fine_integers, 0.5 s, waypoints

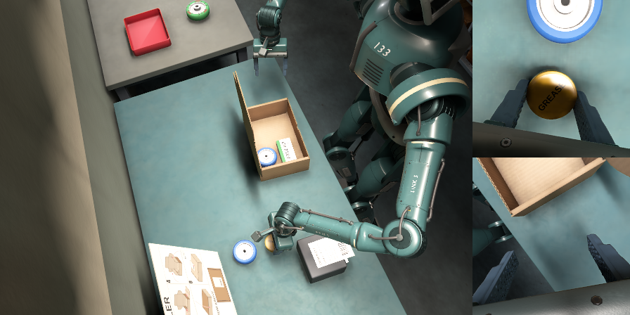R 359 -213 159, 5 23 -97, 98 -21 0, 86. L 456 349 20, 21 1 -98, 4 -100 0, 55. Base. Camera 505 745 1290, 2 -49 -87, -98 14 -10
35934,-21292,15941,-23167,-18778,-2730,8560,45570,34945,1987,-31186,-699,-3289,5505,0,0,0

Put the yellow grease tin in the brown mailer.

35933,-21293,15945,-23262,-18687,-2734,8560,44921,34009,5348,-31187,-693,-3311,5256,19,-8,0
